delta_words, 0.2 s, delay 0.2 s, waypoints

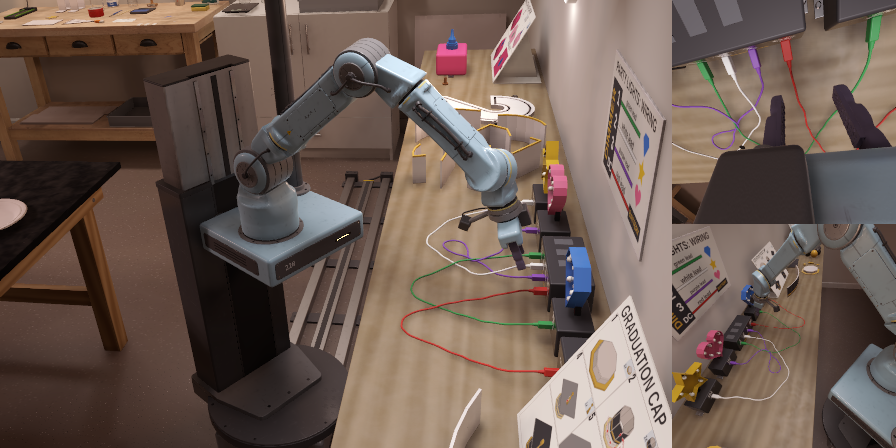R 333 756 1221, 33 94 -6, -18 0 -98, 48. Base. Camera 888, -3 48 88, 100 7 0

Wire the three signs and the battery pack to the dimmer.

R left 65 up 63 away 10 ccw 1 open 24 B500500501
